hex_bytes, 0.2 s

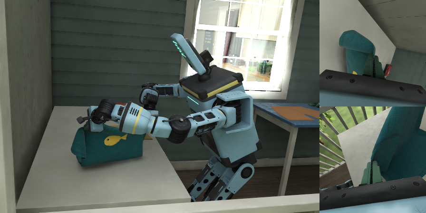R -35 555 1568, -7 67 -74, -100 0 10, 2. L -303 468 1307, -51 60 61, -24 -78 57, 3. Base. Camera 1514, 2 26 97, 100 -8 0

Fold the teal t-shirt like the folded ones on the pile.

7D98307CB800800800FFF7FE830848800800800FA67EB8587FF
